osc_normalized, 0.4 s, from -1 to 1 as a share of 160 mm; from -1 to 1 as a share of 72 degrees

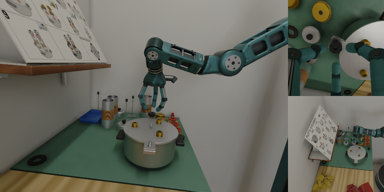R 605 -50 156, 0 0 -100, 20 98 0, 44, tips 0 -30 152, 26 15 152, -26 15 152. Base. Camera 632 569 341, 2 -97 -22, -100 -4 7

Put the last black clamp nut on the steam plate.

[-0.302, -0.045, 0.024, 0.003, -0.018, 0.157, 0.35, 0.000, -0.013, 0.000, 0.014, 0.005, 0.000, -0.011, 0.005, -0.001, 0.000, 0.000, 0.000]
